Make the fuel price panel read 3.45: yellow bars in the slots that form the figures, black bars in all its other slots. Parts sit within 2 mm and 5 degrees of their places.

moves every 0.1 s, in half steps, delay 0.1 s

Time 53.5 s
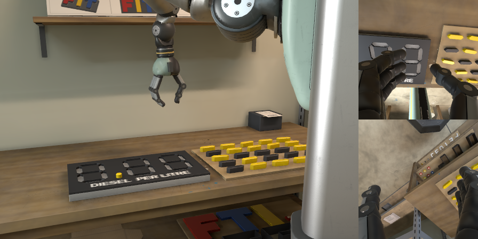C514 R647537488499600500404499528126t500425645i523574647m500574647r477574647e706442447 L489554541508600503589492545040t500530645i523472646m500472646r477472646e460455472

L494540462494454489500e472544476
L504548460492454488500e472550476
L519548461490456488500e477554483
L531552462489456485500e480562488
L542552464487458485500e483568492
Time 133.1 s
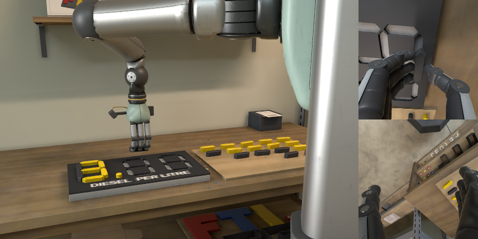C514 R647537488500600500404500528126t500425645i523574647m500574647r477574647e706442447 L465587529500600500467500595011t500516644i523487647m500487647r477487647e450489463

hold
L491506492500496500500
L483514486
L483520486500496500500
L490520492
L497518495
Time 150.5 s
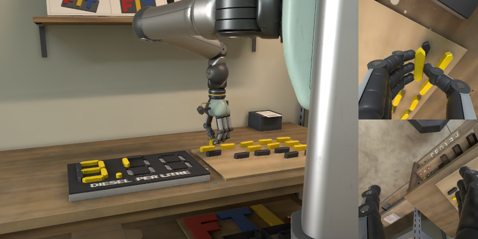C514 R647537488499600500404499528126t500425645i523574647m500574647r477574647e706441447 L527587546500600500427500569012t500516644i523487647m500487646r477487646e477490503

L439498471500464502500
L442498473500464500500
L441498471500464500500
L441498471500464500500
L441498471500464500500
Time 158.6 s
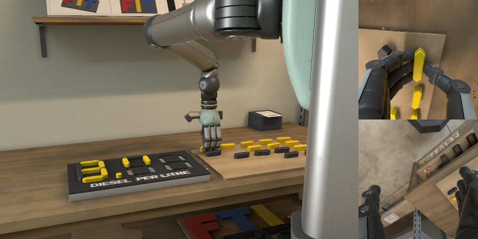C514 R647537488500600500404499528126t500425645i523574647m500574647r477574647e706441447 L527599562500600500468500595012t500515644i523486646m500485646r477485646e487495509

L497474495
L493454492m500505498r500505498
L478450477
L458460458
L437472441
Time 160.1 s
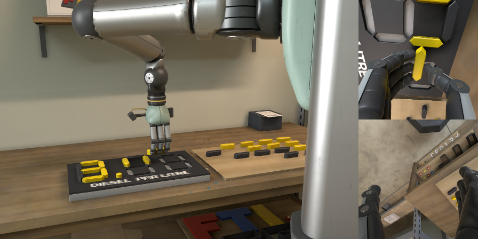C514 R646537488500600500404499528126t500425645i523574647m500574647r477574647e706442447 L477587518500600500467500594012t500516644i523487646m500486646r477486646e448488457

L458498458
L482498480
L493498492
hold
hold
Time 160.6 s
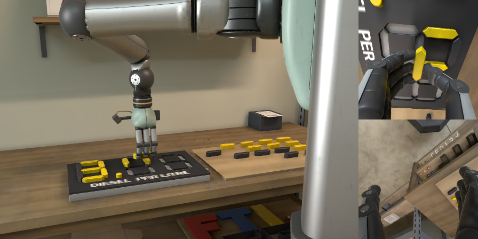C514 R647537488500600500404499528126t500425645i523574647m500574647r477574647e706442447 L471587513500600500467500594012t500516645i523487646m500486646r477486646e447488450

L491504492500492500500
L482512488500488500500
L484518488500490500500
L491520494500494500500
L497518497
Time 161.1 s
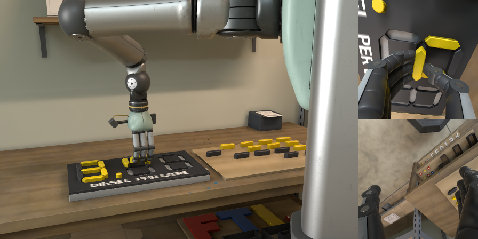C514 R646537487500600500404500528126t500425645i523574647m500574647r477574647e706442447 L468591511500600499460501592012t500516645i523487646m500486646r477486646e447488449

L500514498
L501510496
L500508498
L500504498
L499502496
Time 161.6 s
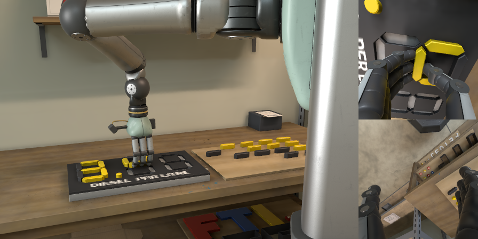C514 R647537488500600500404499528126t500425645i523574647m500574647r477574647e706442447 L468594511500600500460500592012t500516645i523487646m500486646r477486646e447488450

hold
Lt500494498m500504499r500503499
Lt500493497i500503499m500505498
Lt500492497r500504499
Lt500494498m500504499r500503499
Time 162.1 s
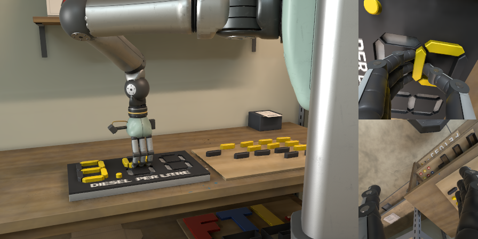C514 R647537488500600500404500528126t500425645i523574647m500574647r477574647e706442447 L468595511500600500460500592012t500515644i523487646m500486646r477486646e447488450

L503498497t500498500i500501500m500501500r500501500
Lt500501500i500499500m500499500r500499500
L502500498t500501500
Lt500501500i500499500m500499500r500499500
Lt500502500i500499500m500499500r500498500
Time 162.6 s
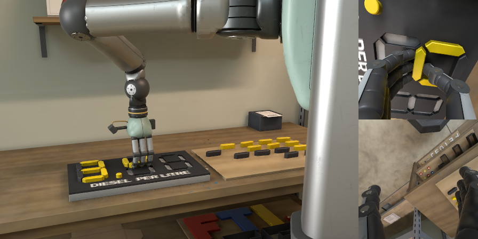C514 R647537488500600500404500528126t500425645i523574647m500574647r477574647e706442447 L468595511500600500460500592014t500516644i523486646m500484646r477485646e447488450

Lt500504500i500497500m500496500r500496500
Lt500509500i500492500m500492500r500491500
L502496498t500514500i500489500m500487500r500487500
L504478499t500517500i500489500m500485500r500485500
L510458502t500511500m500492500r500492500
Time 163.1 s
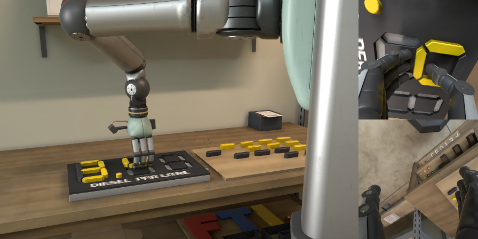C514 R646537488500600500404500528126t500425645i523574647m500574647r477574647e706442447 L468593511500600499460501592037t500527644i523476646m500473646r477473646e447488450

L529460508t500503500m500498500r500498500
L554474516502502500500m500502500r500502500
L576486527
L591492532500502500500
L601494534498504500500
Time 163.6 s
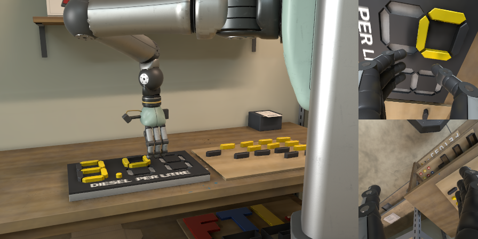C514 R647537488500600500404500528126t500425645i523574647m500574647r477574647e706442447 L484587517500600500461500592042t500531644i523472646m500471646r477472646e449488459

L601496534
L598498531500502500500
L600498532502502500500
L600498532502502500500e548498590
L599498534500502500500
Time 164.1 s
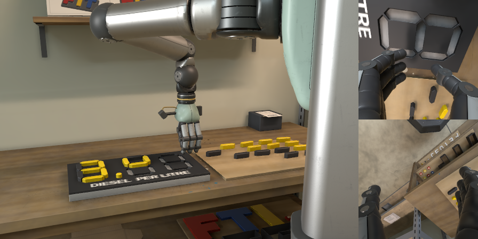C514 R647537488500600500404500528126t500425645i523574647m500574647r477574647e706441447 L511587526500600500463500593041t500531644i523472646m500472646r477472646e459489482

L599496535500502500500
L598498531500504500500
L598498531
L600500532
L600506532500502498500e587496570
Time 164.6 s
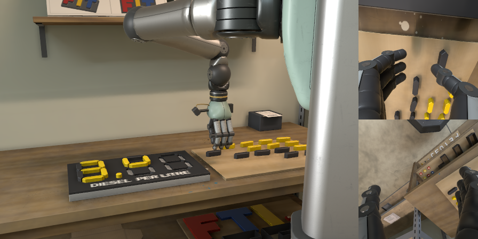C514 R647537488500600500404500528126t500425645i523574647m500574647r477574647e706441447 L540587537500600499465500594041t500531644i523472646m500472646r477472646e478490504

L595512533e591488564
L576516527502504500500
L552520515
L527514506
hold
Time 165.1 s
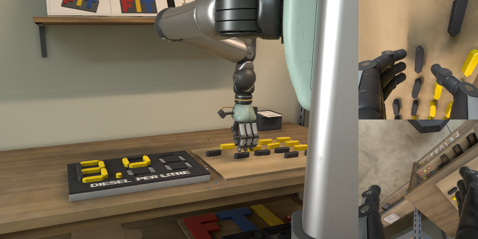C514 R647537488499600500404499528126t500425645i523574647m500574647r477574647e706442447 L555591542499600500467500595041t500531644i523472646m500472646r477472646e495490514

hold
hold
hold
hold
hold
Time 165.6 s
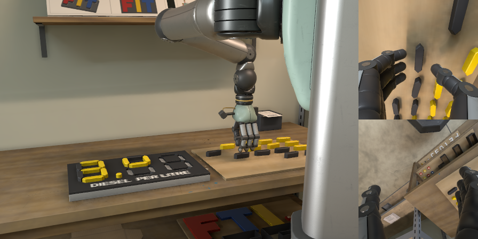C514 R647537488499600500404499528126t500425645i523574647m500574647r477574647e706442447 L555591542500600500467500595041t500531644i523472646m500472646r477472646e495490514

L498498498
hold
hold
hold
L500516500t500497500i500503500m500503500r500503500
L500532500500498500500t500494500i500507500m500507500r500506500
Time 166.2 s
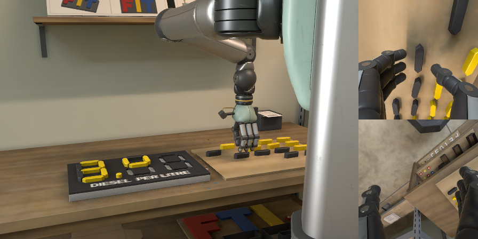C514 R647537488500600500404499528126t500425645i523574647m500574647r477574647e706442447 L555592542500600500467500595041t500531644i523472646m500472646r477472646e495491514

L501534496t500491500i500510500m500510500r500509500
L502522498t500489500i500511500m500511500r500511500
L500510498t500489500i500512500m500512500r500511500
L500502498t500489500i500505500m500505500r500510500
Lt500496500i500505500m500505500r500505500
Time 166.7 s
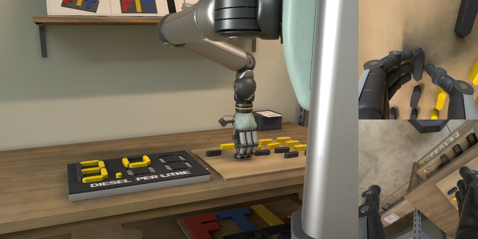C514 R647537488500600500404499528126t500425645i523574647m500574647r477574647e706442447 L555598542500600500467500594014t500518645i523487647m500486647r477486647e496494515

Lt500501500i500501500m500501500r500499500
Lt500498499i500503499m500503499r500501499
L500494498t500493497i500504498m500504498r500503498
L498476498500504500500t500491496i500505498r500505498
L493456494500510500500
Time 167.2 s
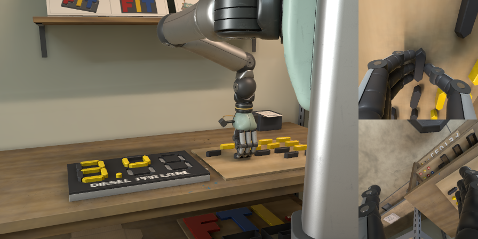C514 R647537488499600500404499528126t500425645i523574647m500574647r477574647e706442447 L555598542500600500467500594013t500517644i523488646m500487646r477486646e496493515

L477452485500520500500t500491497m500504499
L456460474500532500500m500505499
L436474466500536500500
L421482460500538500500
L417490456498538500500e431490450
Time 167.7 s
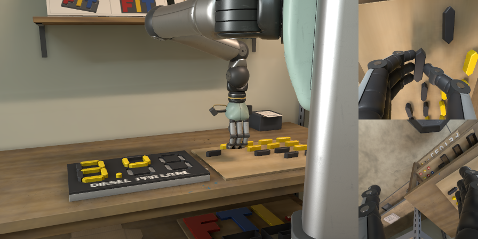C514 R647537488499600500404499528126t500425645i523574647m500574647r477574647e706442447 L542588536500600500495500600012t500516644i523488646m500487647r477486646e481488506

L417494456498538500500e433490443
L419498456500536500500
L415500455500538502500
L417498456500538502500
L417498456500538500500
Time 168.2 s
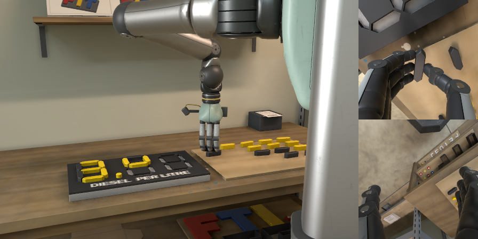C514 R647537488499600500404499528126t500425645i523574647m500574647r477574647e706441447 L521587525500600500527500596012t500516644i523488646m500487647r477486646e463487488

L418498454498536500500
L416498453498538500500
L417498456500538500500
L417498456500538502500
L419498456500538502500
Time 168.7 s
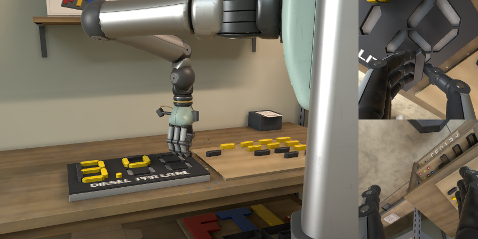C514 R646537488499600500404499528126t500425645i523574647m500574647r477574647e706441447 L498587514500600500558500581012t500516644i523488646m500487647r477486646e450489463

L419498456500538500500
L419498456500538500500
L418498454500538500500e487486419
L417498456500538500500
L421498457500538500500
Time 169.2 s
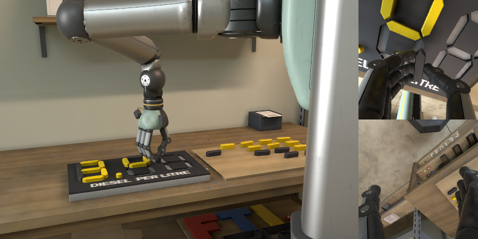C514 R646537488500600500404499528126t500425645i523574647m500574647r477574647e706442447 L476587502500600500583500556012t500516644i523488646m500487647r477486646e446487440

L438498466500536500500
L458498477500530502500
L480498488500516502500
L495498495500506500500
hold
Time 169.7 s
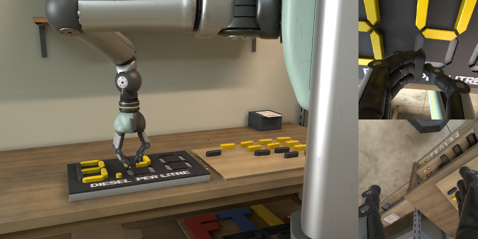C514 R647537488500600500404500528126t500425645i523574647m500574647r477574647e706442447 L463587496500600500594500534012t500516644i523488646m500487647r477486646e446485432

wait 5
L503498497
hold
hold
hold
L494504509
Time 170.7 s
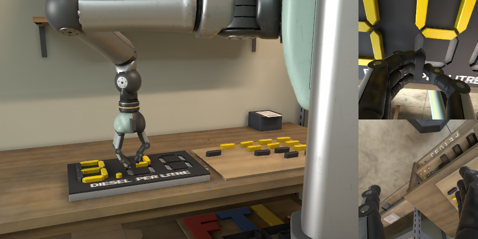C514 R647537488500600500404500528126t500425645i523574647m500574647r477574647e706442447 L463587496500600500594500534012t500516644i523488646m500487647r477486646e446485432

L488512520502498500500t500492497m500506497r500504499
L488518518502496500500
L494520509
L498518500
L500514498500500500500
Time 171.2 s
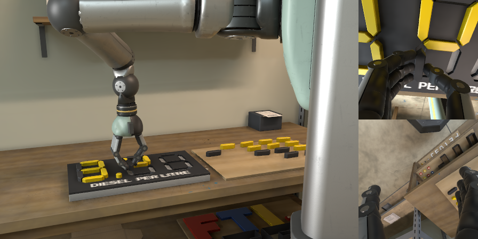C514 R646537488500600500404500528126t500425645i523574647m500574647r477574647e706442447 L461592500500600500594500535012t500516644i523488646m500487646r477486646e446486436

L503510497
L502508498
L500504500
L500500500
hold
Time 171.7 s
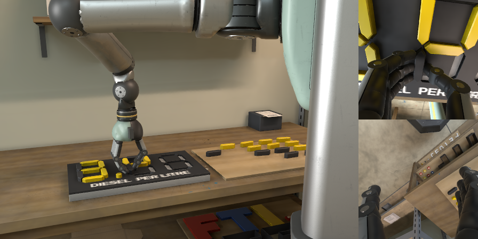C514 R647537488500600500404500528126t500425645i523574647m500574647r477574647e706442447 L461595500500600500593500535012t500516644i523488646m500487646r477486646e446486438

hold
Lt500496498i500502499m500503499r500502499
L501498496t500501500i500501500m500501500r500501500
Li500499500m500499500r500499500
hold
Lt500501500i500498500m500498500r500498500
Li500498500r500498500
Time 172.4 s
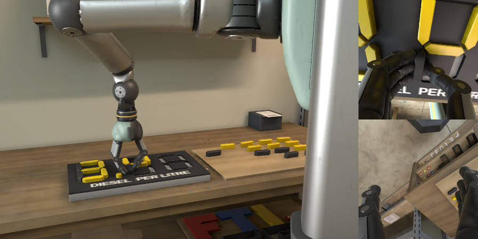C514 R647537488500600500404500528126t500425645i523574647m500574647r477574647e706442447 L461595500500600500594500535015t500518644i523486646m500486646r477485647e446486438

L502498498t500505500i500494500m500495500r500495500
L502494498t500510500i500489500m500490500r500491500
L504476499500496500500t500512500i500487500m500488500r500489500e499506494
L508460502500490500500t500508500r500491500e498506491
L526464512500480500500
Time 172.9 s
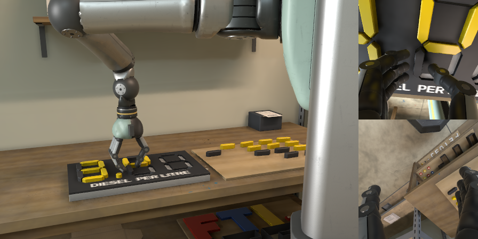C514 R646537488500600500404500528126t500425645i523574647m500574647r477574647e706442447 L462590500500600500592500539036t500528645i523474646m500475646r477474647e446487436

L548476525500472500500
L571486540500466502500m500499500
L586492549500466502500
L592494550500466500500
L590496548502466500500
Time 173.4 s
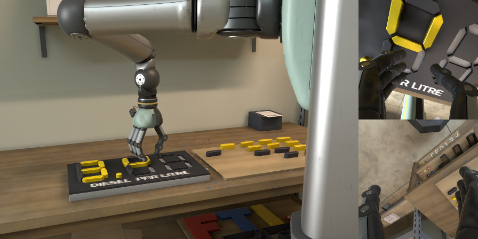C514 R647537488500600500404500528126t500425645i523574647m500574647r477574647e706442447 L481587511500600500577500564040t500530645i523472646m500472646r477472647e447488453

L592498548502466500500
L592498548500464500500
L592498550500464500500
L590498550500466500500
L590498548500466500500
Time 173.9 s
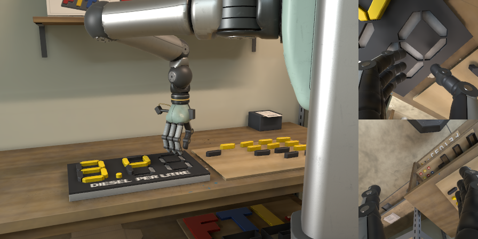C514 R647537488500600500404500528126t500425645i523574647m500574647r477574647e706441447 L505587525500600499552501585040t500530645i523472646m500472646r477472647e457489478

L594498549502464500500e560500593
L593498551502464500500e564496585
L590496550502466500500
L590496548500466500500
L594498549500466498500e581496572
